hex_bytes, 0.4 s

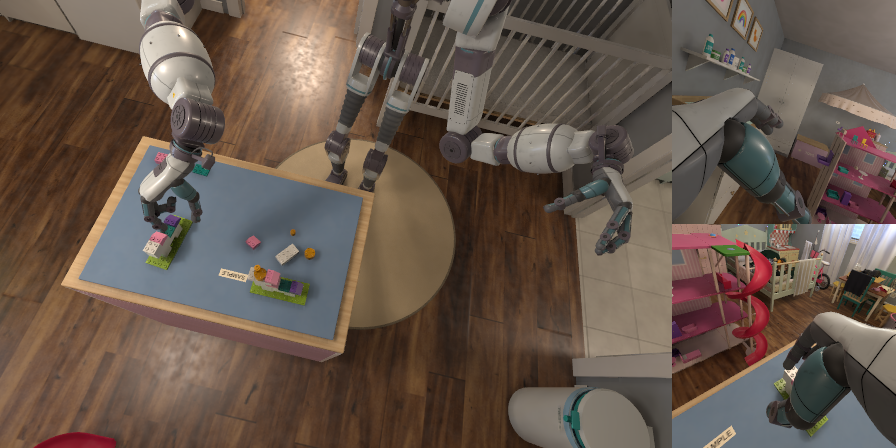R -294 805 336, 13 92 -38, -94 -1 -35, 34, tips 22 20 153, 22 95 155, 9 54 93. L 647 699 323, -73 43 -53, -36 41 84, 119, tips 21 13 152, 30 -130 154, 6 -130 154. Base. Camera 1022, 10 91 39, 99 -11 0

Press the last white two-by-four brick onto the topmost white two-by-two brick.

8EE67381D966781498B71800800800800800800800800800800800800800800800000800800800800800800800800800800800800
